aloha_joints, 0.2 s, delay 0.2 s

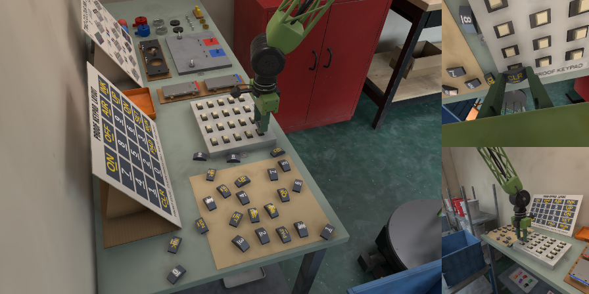R joints 8 46 104 -1 29 -19, 848 -114 909, 0 0 -100, 20 -98 0, 40. Torso joints 708. Base. Camera 1039 675 1613, -6 -71 -70, -100 9 0
[0.142, 0.811, 1.822, -0.009, 0.512, -0.335, 0.38, 0.708, 0.000, 0.000, 0.000]

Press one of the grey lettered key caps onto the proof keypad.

[0.142, 0.820, 1.823, -0.008, 0.502, -0.337, 0.29, 0.708, 0.000, 0.000, 0.000]
